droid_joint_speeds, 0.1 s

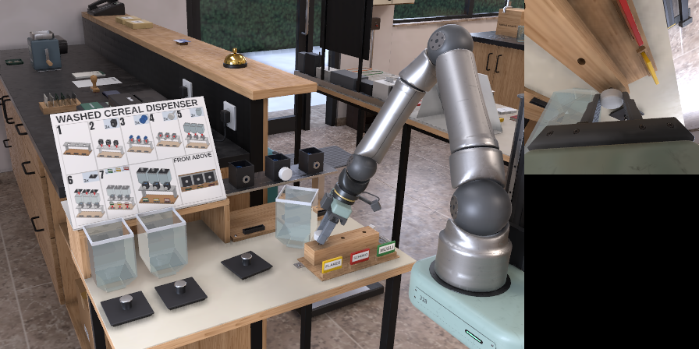R joints 119 38 36 132 21 4 -83, 142 -413 78, 38 -20 -90, 49 87 1, 38. Torso joints 483. Base. Camera 922 714 809, -43 -82 -38, -88 47 0

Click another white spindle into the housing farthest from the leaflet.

[0.01, -0.06, 0.01, 0.01, 0.01, 0.05, 0.02, 0.75, 0.001, 0.000, 0.000, 0.00]
